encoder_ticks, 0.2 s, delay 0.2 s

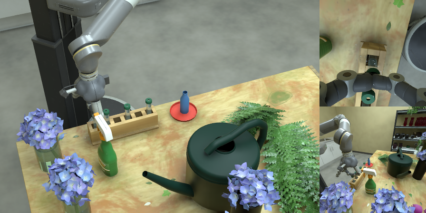R joints 11 69 -74 93 44 87 97, 396 -493 123, 0 -1 -100, -77 64 -1, 0, tips 0 -10 155, 30 113 167, 0 6 157, -30 112 167. Torso joints 903. Camera 1114 -1486 1378, -30 64 -71, 91 42 0
2177,2836,1211,3101,2548,3039,3148,0,0,-10,155,30,113,167,0,6,157,-30,112,167,903

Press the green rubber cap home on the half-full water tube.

2182,2853,1224,3096,2561,3032,3152,0,0,3,148,30,103,173,0,-17,143,-30,99,175,901
